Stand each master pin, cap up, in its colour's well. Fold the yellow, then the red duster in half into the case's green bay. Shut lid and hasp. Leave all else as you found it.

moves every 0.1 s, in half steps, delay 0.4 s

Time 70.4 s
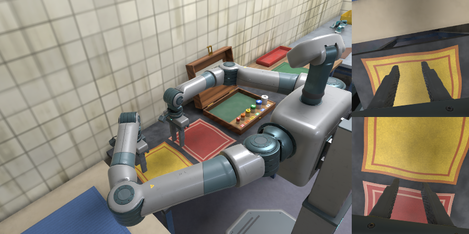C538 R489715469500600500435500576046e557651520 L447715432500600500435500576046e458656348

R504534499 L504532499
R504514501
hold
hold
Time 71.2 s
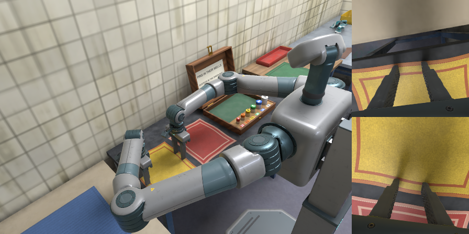C538 R489737469500600500435500576046e557664520 L447737432500600500435500576046e459662348

R502504502500500500490 L502504500500500500490
R502504502500500500490 L502504500500500500490
R502504502500500500490 L502504500500500500490
R502504502500500500490 L502504500500500500490
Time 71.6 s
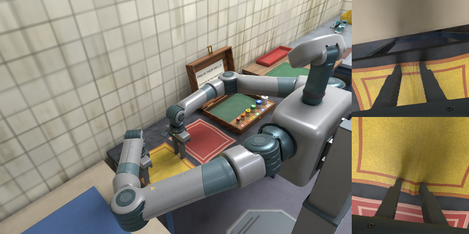C538 R489737468500600500435500576034e557664520 L447737432500600500435500576028e459662348

R502504500500500500492 L502504500500500500495
R502504500500500500494 L502504500500500500495
R504504499500500500495
hold
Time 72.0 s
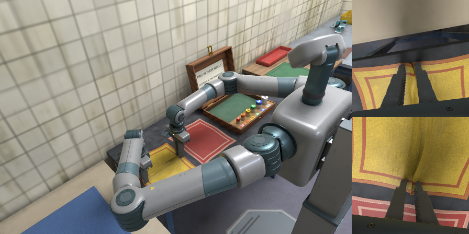C538 R489737469500600500435500576017e557664520 L447737432500600500435500576011e459662348

hold
hold
hold
R504468499 L503468497
R504430499 L503430497
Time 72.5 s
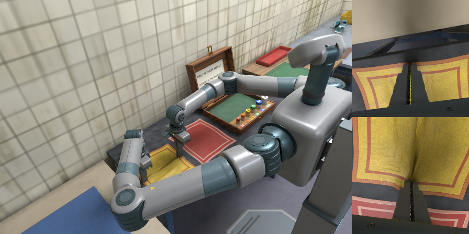C538 R489737469500600500434500576003e557664520 L447737432499600500435500576004e459662348

R502388500 L502388500
R504364501e494420499 L504364499
R506354499e495412495 L504354499e497472503
R506352501e497410495 L504352501e491456516
R512356508 L510356510
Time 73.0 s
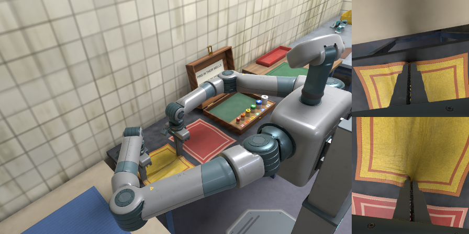C538 R489731469500600500434500576003e557662520 L447731432500600500435500576003e459660348

R522364524 L522362524
R544396554 L546394552
R567430582 L568430579
R581464603 L583464603
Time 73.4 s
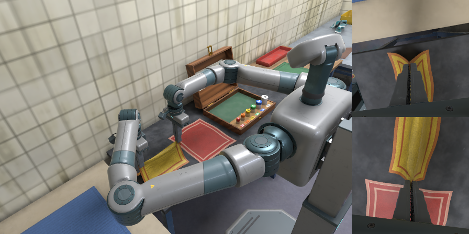C538 R489708469500600500434500576003e557648521 L447708432500600500435499576003e458655348

R590484614e585498598 L590484614e480476617
R592494615e590502597 L592494615500498498500e488468615
R594498613 L594496613e493468620
R594498613e600506587 L594496613
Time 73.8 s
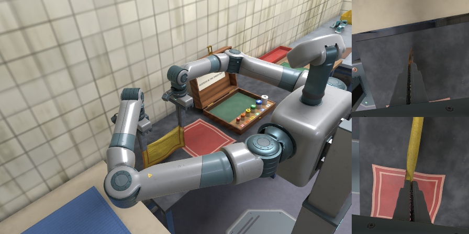C538 R496691478500600500434500576003e562638527 L454691441500600500435500576003e455648358

R594498615502498498500e609484581 L594498613
R595498617e614476574 L594498615
R594498615e619484569 L594500615
R594498615 L594498615
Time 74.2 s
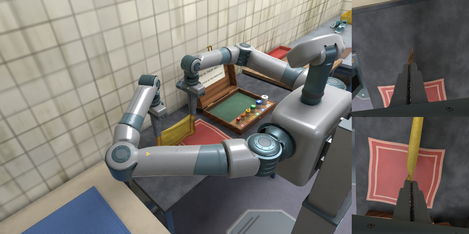C538 R510690497499600500434500575003e577638544 L469690460500600500434500575003e453644377

R592498615500500500500 L594498615
R592498615 L594498615
R594500615 L594498615
R594498615 L594498615
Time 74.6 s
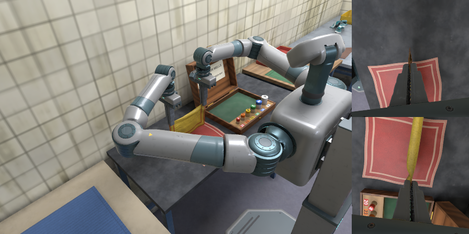C538 R525690516500600500434500575003e596635557 L484690479500600499434501575003e454641399

R592498615e613512529 L594498613
R592498615e611512523 L592498613
R592498615e604510517 L592498613502498502500
R592498613e601508511 L592498613
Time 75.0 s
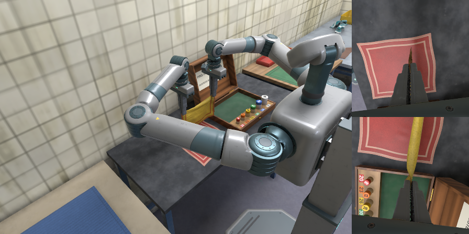C538 R540690536499600500434500575003e616637566 L499690499500600499434501575003e460639422

R592498613 L592500613
R590498614 L592498613
R590498614 L589498612e606494604
R590498614 L589498612e616490600
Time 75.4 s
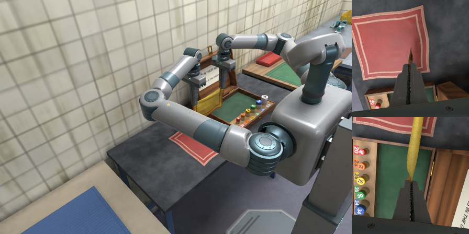C538 R553690553500600500434500575003e635639570 L512690516500600499434501575003e471638443

R589498610 L587498610e622490592
R583498601 L581498601
R572496587502498500500 L570498587
R547496557 L547498555
